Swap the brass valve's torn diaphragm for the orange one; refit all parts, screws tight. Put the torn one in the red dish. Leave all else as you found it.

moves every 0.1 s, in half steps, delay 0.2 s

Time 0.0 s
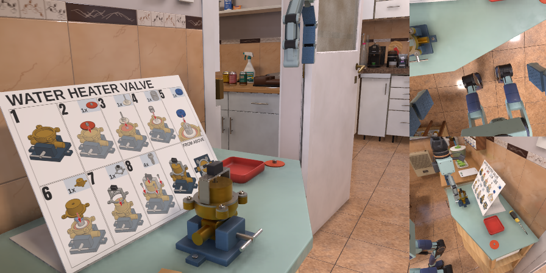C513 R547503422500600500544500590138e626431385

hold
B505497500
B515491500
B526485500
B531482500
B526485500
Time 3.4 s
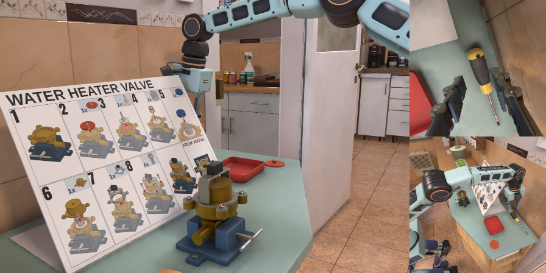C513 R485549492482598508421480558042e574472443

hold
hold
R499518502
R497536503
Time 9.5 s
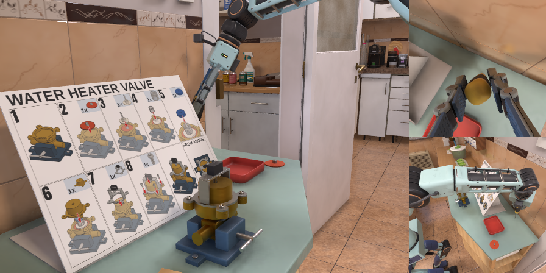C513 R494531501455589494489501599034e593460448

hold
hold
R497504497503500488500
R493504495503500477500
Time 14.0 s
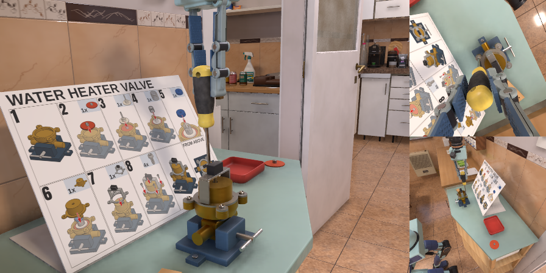C513 R503508399500600500565500424033e590438394

R495504502500390500500
R496504500500386500500
R494504499501382498500
R495504498501382498500
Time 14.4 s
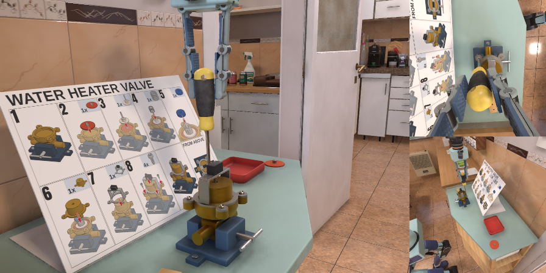C513 R502509399500600500596500473033e590439396

R496504498500384500500
R498504499500388500500e500502520
R497504497500386500500
R498504499501384498500
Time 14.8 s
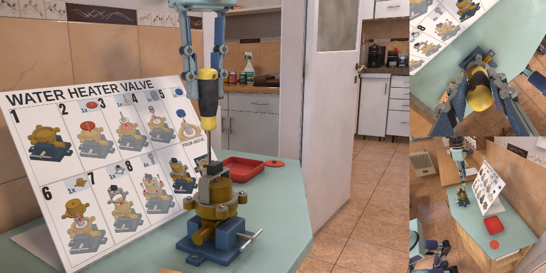C513 R501509399500600500582500557033e589439399

R499504497500384500500
R501504498500386500500
R501504498500384500500
R501504498501384498500
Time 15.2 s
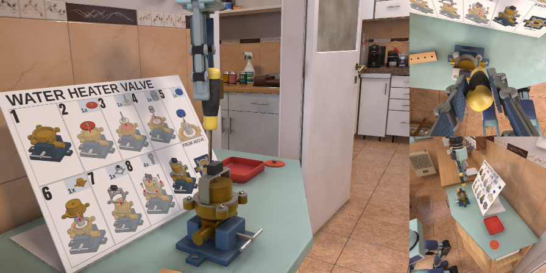C513 R501509398500600500510500599033e589440402

R503504499500386500500
R504504500500384500500
R504504500500384500500
R504504502500384500500
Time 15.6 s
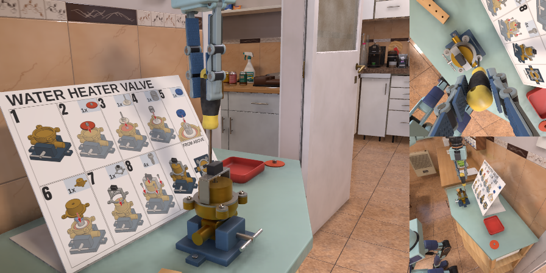C513 R502509397500600500431500572033e589440405

R503504503500386500500e502504525
R503504503500386500500
R503504503500384500500
R502502505500392500500
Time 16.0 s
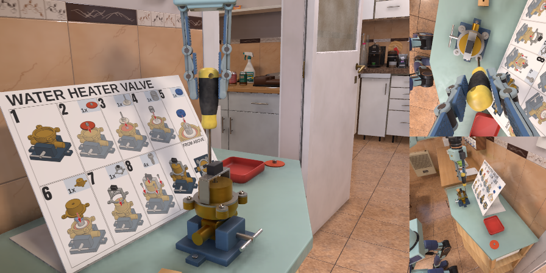C513 R503509397500600500400500494033e589441409

R501496503500434500500
R499488502500486500500
R498486499502546501500
R497494497502592501500
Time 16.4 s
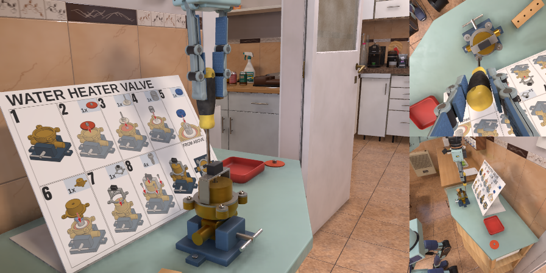C513 R503509398500600500428500430033e590442413

R497500497500612500500
R496498498500616500500
R496498498502616501500
R496500498502616501500
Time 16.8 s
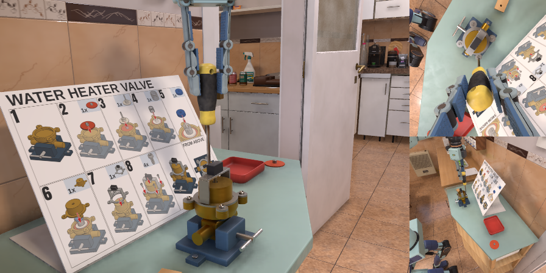C513 R503507397500600501402500481033e589441409

R496500500501616503500
R495498502499616502500
R496500505500618500500
R496500505500618500500
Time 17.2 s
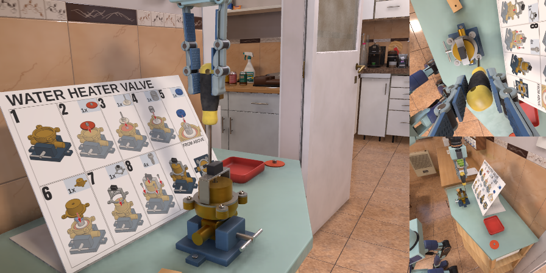C513 R502507397500600501423500564033e589440405

R498500504502616501500
R498498504501616503500
R500500504499618502500
R502500505500616500500e500500496
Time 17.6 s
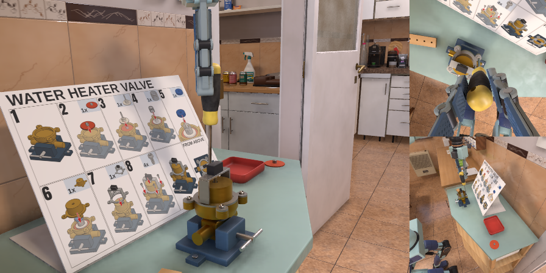C513 R501507398500600501502499600033e588440402

R502498505500616500500
R503498503500618500500
R504500502500616500500
R504500502502616501500
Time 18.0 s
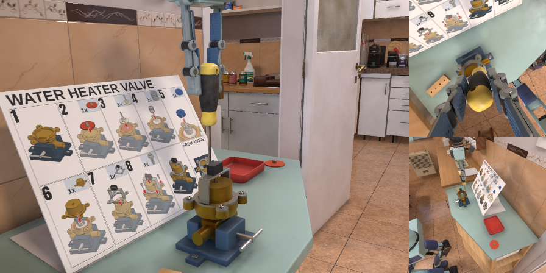C513 R501507399500600500580500560033e589440400

R506500501502616501500
R506498501502610501500
R502500501500568500500
R500500500
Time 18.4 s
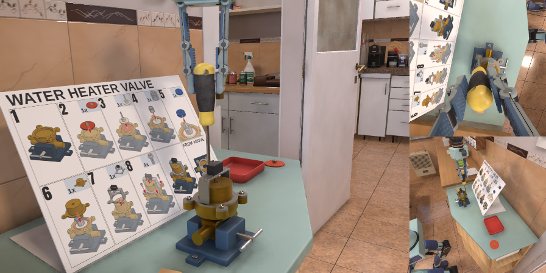C513 R502507399500600501597500475033e590439397

R500500500500504500500
hold
hold
R502502501499536502500
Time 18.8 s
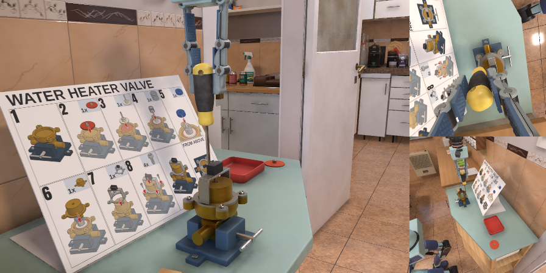C513 R503507399500600500585500447033e590439396

R504504500499568502500
R503508499
R500512500500498500500
R497510501500446500500
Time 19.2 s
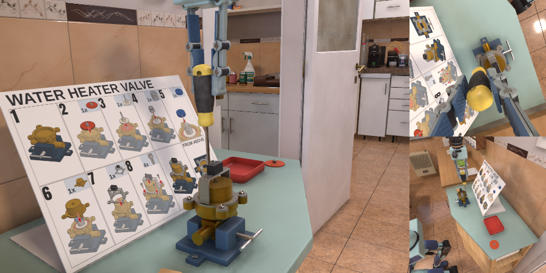C513 R503508399500600500569500427033e591438395

R497506503500406500500
R495504502500390500500
R494504499501386498500
R495504498500384500500
